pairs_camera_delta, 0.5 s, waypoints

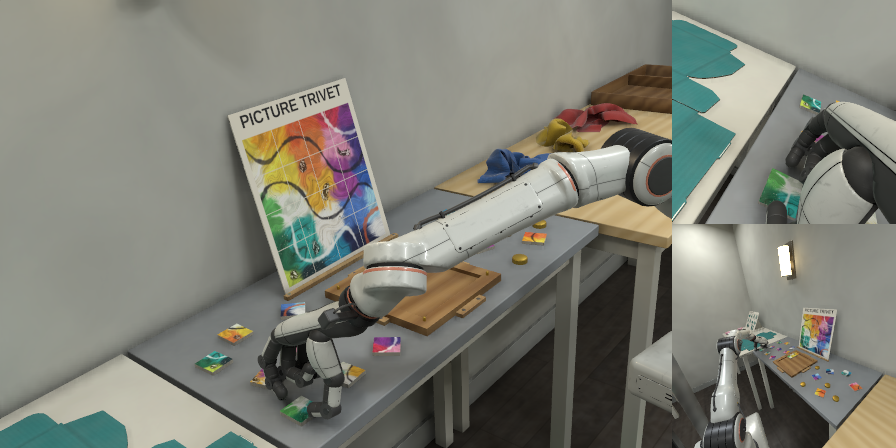R -60 284 1118, -11 97 22, -74 -22 63, 29, tips 23 31 156, 23 102 157, 9 62 105, -14 57 93, -31 55 84. Base. Camera 1528, -8 -91 -40

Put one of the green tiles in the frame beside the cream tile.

position x=+2 y=+12 z=+3 rotation rx=+0.0 ry=+0.5 rz=-0.2 grip=-2 thumb thumb_x=+0 thumb_y=+3 thumb_z=-1 index index_x=+0 index_y=-2 index_z=-1 middle middle_x=+0 middle_y=+0 middle_z=+0 ring ring_x=+0 ring_y=+0 ring_z=+0 little little_x=+0 little_y=+0 little_z=+0 | base forward=+0 left=+0 turn_left=+0.0
